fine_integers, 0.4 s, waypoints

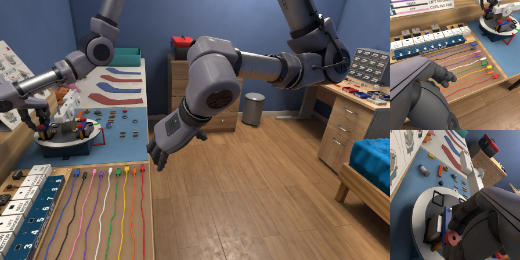R 384 -371 141, -13 2 -99, -77 -63 9, 24, tips 14 26 124, 22 65 125, 5 65 124, -12 43 55, -28 40 51. L 180 211 269, -53 -26 -81, -77 55 32, 96, tips 15 12 123, 26 -105 124, 5 -106 125, -16 -106 122, -40 -102 103. Base. Camera 493 598 568, -60 -65 -46, -75 66 5
38422,-37147,14122,27975,-13319,-1957,2362,1398,2629,12417,2210,6527,12513,500,6455,12421,-1177,4274,5549,-2770,3995,5116,17991,21065,26852,12498,-21783,-478,9600,1504,1199,12309,2592,-10543,12443,500,-10620,12530,-1612,-10634,12168,-3973,-10203,10318,0,0,0

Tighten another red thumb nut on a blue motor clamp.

38354,-36879,14262,29959,-8584,-1757,2894,1439,2411,12417,2194,6760,12513,500,6836,12531,-1177,4174,6049,-2770,3895,5516,17986,21071,26852,12498,-21783,-480,9600,1500,1194,12310,2592,-10540,12445,500,-10616,12531,-1612,-10633,12168,-3972,-10201,10319,-4,1,0
